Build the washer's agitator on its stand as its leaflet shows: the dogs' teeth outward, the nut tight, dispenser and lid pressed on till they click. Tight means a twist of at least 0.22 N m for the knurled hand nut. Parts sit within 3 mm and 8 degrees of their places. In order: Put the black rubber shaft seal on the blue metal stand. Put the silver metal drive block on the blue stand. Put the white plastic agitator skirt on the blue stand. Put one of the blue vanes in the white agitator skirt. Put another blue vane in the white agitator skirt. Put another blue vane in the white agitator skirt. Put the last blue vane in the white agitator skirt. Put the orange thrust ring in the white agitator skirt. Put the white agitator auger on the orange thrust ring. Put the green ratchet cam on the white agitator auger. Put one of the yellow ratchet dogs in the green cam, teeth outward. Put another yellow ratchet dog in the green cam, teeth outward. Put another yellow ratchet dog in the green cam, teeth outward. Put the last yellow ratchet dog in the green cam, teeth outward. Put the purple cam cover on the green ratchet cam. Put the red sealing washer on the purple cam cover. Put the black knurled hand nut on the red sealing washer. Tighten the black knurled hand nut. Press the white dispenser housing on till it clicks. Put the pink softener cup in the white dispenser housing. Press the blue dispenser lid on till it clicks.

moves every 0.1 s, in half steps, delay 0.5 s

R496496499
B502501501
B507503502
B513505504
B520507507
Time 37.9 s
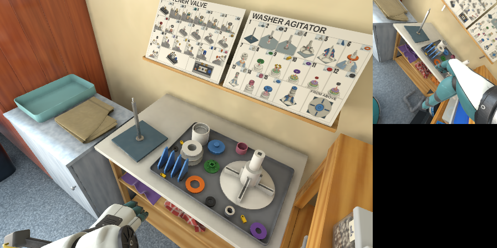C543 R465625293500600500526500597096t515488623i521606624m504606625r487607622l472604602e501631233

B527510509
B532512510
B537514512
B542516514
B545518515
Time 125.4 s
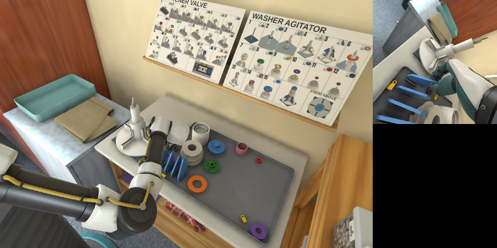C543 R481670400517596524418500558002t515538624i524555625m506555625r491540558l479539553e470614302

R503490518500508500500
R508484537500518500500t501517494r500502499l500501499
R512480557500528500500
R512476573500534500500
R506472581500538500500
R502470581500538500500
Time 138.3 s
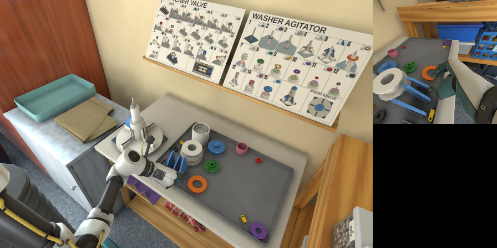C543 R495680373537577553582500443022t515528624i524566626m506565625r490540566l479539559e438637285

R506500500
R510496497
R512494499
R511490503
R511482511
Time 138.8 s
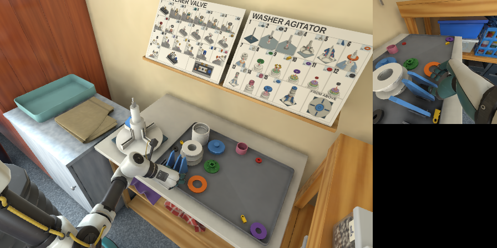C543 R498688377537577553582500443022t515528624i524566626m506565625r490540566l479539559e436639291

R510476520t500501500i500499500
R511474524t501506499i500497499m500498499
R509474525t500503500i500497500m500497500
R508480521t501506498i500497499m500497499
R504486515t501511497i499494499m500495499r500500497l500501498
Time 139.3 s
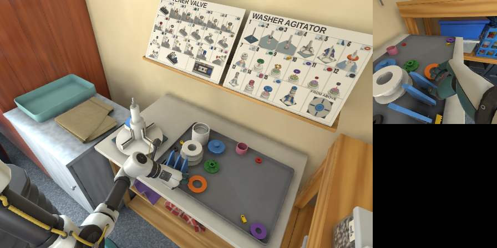C543 R501687377537577553582500443022t515528624i524566626m506565625r490540566l479539559e438638291

R500492508t500502500i500499500m500499500r499500500l500501500
R499494502t500505499i500497499m500498499r500501498l500501499
Rt499493502i501503501m500502501r500500502l500500501
Rt499500502i500497501m500497501
R498498501i500498501
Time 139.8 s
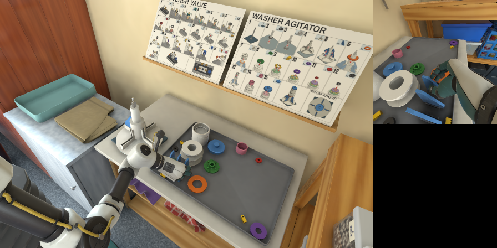C543 R504682383537577553582500443014t516533623i524562625m506562624r490540566l479539559e440637296

Rt500503500i500495500
Rt500506500i500494500m500495500
Rt500506500m500495500
Rt500501500i500500499m500495500
Rt501506497i499497498m500498498
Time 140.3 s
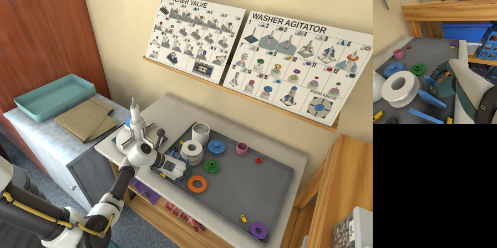C543 R504681383537577553582500443010t515535624i524560626m506560625r490540566l479539559e440637297

Rt501514494i498494497m500496496r500500498l500500498
Rt502521492i498490497m499493496r500500497l501500497
Rm499492496
R498496501r500500497l501501498
R498490501i498490496r500500497l501500498
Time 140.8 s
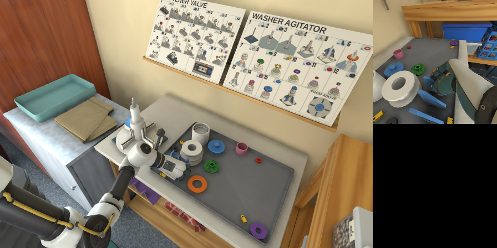C543 R504681383537577553582500443005t515536626i524556626m506555626r490540566l479539559e440637297

R498482501l500500498
R498472501r500500497l500500498
R498462501
R500444500r500501497l500501498
R500434500
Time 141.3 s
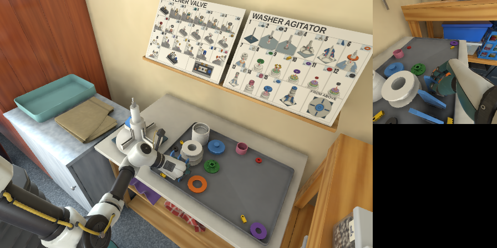C543 R504681383537577553582500443002t515539624i524555626m506556625r490540562l479540556e440637297

R498454501
R496482501r499501498l500501498
hold
hold
R500482500500492500500r500502499
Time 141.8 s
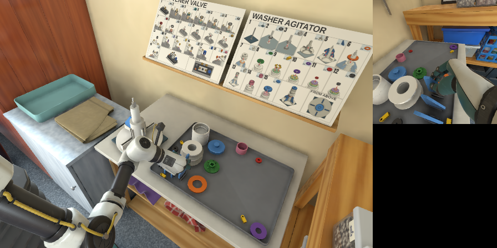C543 R504673383537577553582500443002t515539624i524555625m506556625r490540559l479540553e443635296

R498464501500482500500
R495448505500474500500
R489440511500466500500
R479440520500464500500
R472446526500464500500
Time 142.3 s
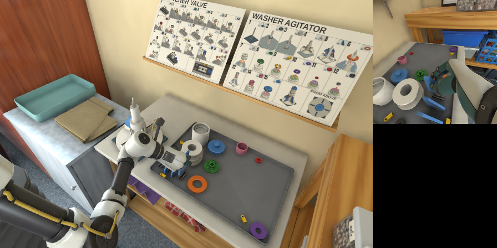C543 R504667383536577553582500443002t515539624i524555625m506556625r490541556l478542551e446634295

R465452532500462500500
R460458536502462499500
R457466541502464499500
R455474541501464502500
R454478544500462500500
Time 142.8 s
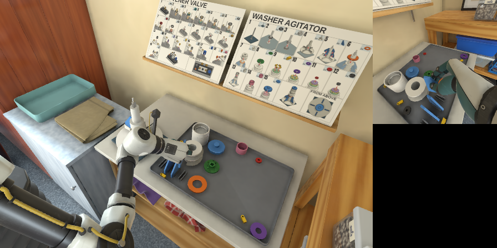C543 R501654387521577561595500468002t515539624i524555625m506556625r490543556l478542551e458624286

R455484546500464500500
R453488546502464499500
R453492546502464499500
R453496546500464500500
R453498546500462500500
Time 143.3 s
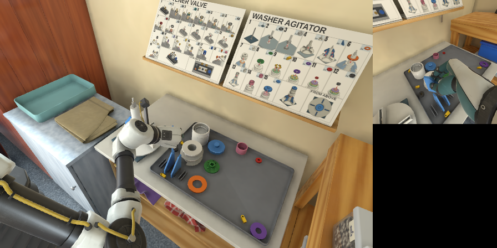C543 R489645397499576565600500501002t515539624i524555625m506556625r490543556l478542551e466616285

R453500546502462501500
R455504546502464501500
R455506546500464500500
R453508546500464500500
R456510543500466500500
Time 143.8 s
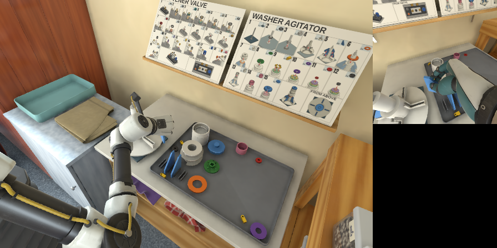C543 R476643409478576561594500535002t515539624i524555625m506556625r490543556l478542551e462622290

R462514535500470500500
R473520524502480499500
R486526510502492499500
R494518502500498500500
hold
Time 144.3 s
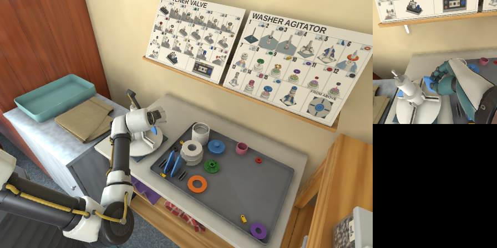C543 R463646421458575550577500564002t515539624i524555625m506556625r490543556l478542551e455628301

hold
hold
hold
R498498499
R497498497
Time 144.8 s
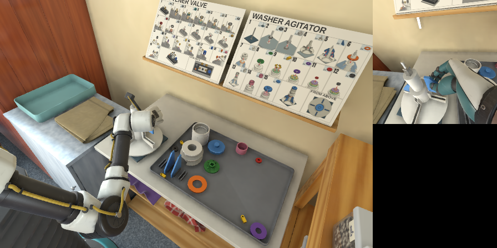C543 R459651425452575545568500573002t515539624i524555625m506556625r490543556l478542551e450631307

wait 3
R493504504499500498500
R488512508
R489512505
R494510502
R499510498
R499510498
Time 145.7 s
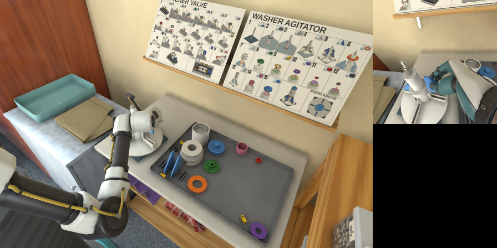C543 R459651425452575545568500573002t515539624i524555625m506556625r490543556l478542551e450631306

hold
hold
hold
R497520503498496501500
R497544505498494501500
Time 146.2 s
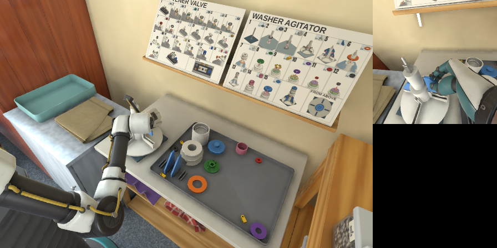C543 R457655426452576545568500573002t515539624i524555625m506556625r490543556l478542551e447633308

R497550503498496501500
R498544501
R498530499
R498520499
R498514499
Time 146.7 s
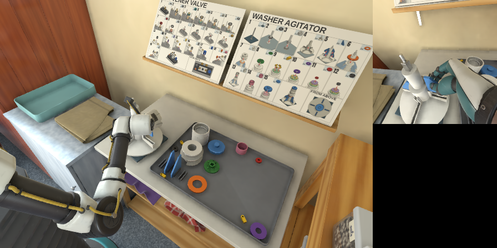C543 R457658426452576544567500574002t515539624i524555625m506556625r490543556l478542551e446634308

R498510501
R498512501
R498510501
R498506501
hold
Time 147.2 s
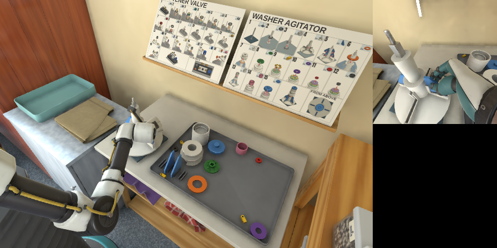C543 R457669426451576542566501575002t515539624i524555625m506556625r490543556l478542551e442635309

hold
Rt502515495i498493497m500494497
Rt501505498i499498499m500498499
R498500499t500499500i500501500m500501500
Rt500497500i500503500m500503500
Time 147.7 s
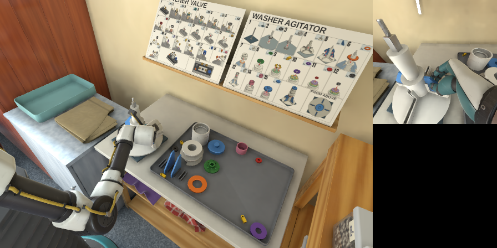C543 R457672427451576543566501575002t515539624i524555625m506556625r490543556l478542551e441636310

Rt500495500i500505500m500505500
Rt500492500i500509500m500509500r500498504l500499504
Ri500506500m500505500r500499504l500499503
Rt500496500r500498507l501498506
R498494499t500499500l500499503
R505486495r500500504l500500503
R515474486r500500502l500500502
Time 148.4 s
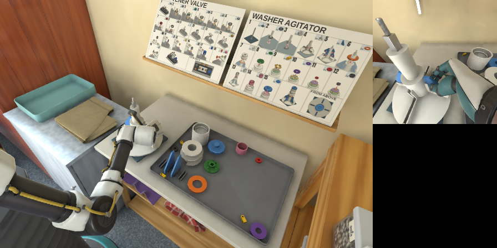C543 R457672427451576542566501575007t515536625i524557625m506558625r490543556l478542551e441636310

R527456476t500501500r500500502
R531446471l500500502
R519460480r500500502l500500501
hold
R498496499l501499501
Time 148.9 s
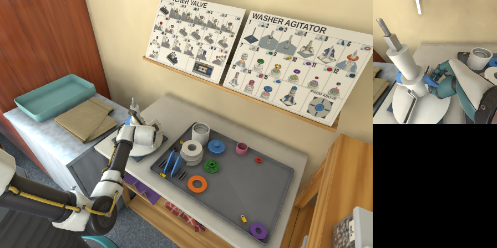C543 R457672426451576542566501575020t515529625i524564625m506564625r490540563l478539556e442636309

hold
R498498501499498498500t500501500
R503496497496492495500t501506499i500498500m500498500r500500499l500500499
R506496492494486493500t500501500i499500500m500501500r500499500l500501500
R511496489493476490500t500505498i500497499m500498499r500500499l500500499
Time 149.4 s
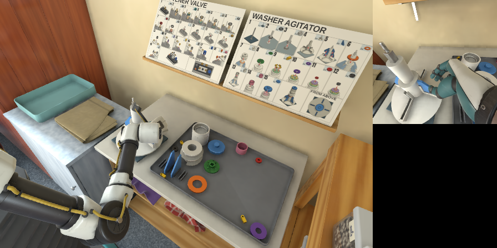C543 R463663421451576542566501575019t515530625i524564625m506564625r490541566l478540559e451631303

R515496487490470486500t500498500i500499500m500499500r500500501l500500501
R515496487489468482500
R513496486491468482500t500497501m500500501
R512496484493466481500
R514496484493466481500r500500499
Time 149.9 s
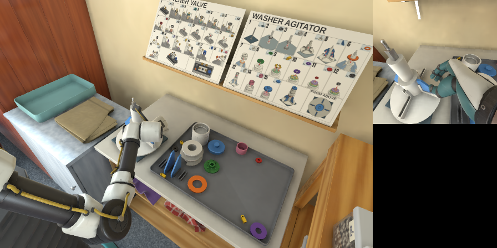C543 R464663420451578538562501578015t515533624i524563625m506563625r490540566l479539559e454629304

R514498484493468483500
R513498486495468483500
R513498486497468480500
R512500484498468480500
R512500482499468482500
